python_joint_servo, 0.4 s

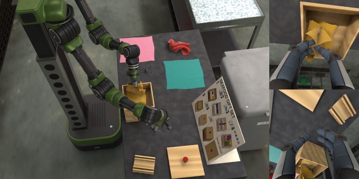R joints 47 27 83 41 -100 109, 511 -572 199, 0 0 -100, -81 -58 0, 18, tips 0 -18 146, 12 17 147, -12 17 147. L joints -53 25 87 23 -79 146, 398 -268 203, 0 1 -100, 1 -100 -1, 0, tips 0 7 146, 12 -4 147, -12 -5 148. Torso joints 717. Base. Camera 404 -1271 1566, -1 58 -81, 99 -8 -7
right.servo_j([0.813, 0.470, 1.452, 0.709, -1.749, 1.900])
right.gripper.move(0.018)
right.move_thumb(0.000, -0.018, 0.146)
right.move_index(0.012, 0.017, 0.147)
right.move_middle(-0.012, 0.017, 0.147)
left.servo_j([-0.924, 0.430, 1.527, 0.397, -1.382, 2.540])
left.gripper.move(0.000)
left.move_thumb(0.000, 0.007, 0.146)
left.move_index(0.012, -0.004, 0.147)
left.move_middle(-0.012, -0.005, 0.148)
torso.move(0.717)
base.move(0.000, 0.000, 0.000)

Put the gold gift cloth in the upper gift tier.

right.gripper.move(0.019)
right.move_thumb(0.000, -0.019, 0.146)
left.servo_j([-0.961, 0.483, 1.398, 0.386, -1.295, 2.543])
left.move_thumb(0.000, -0.006, 0.140)
left.move_index(0.012, 0.006, 0.143)
left.move_middle(-0.012, 0.007, 0.142)
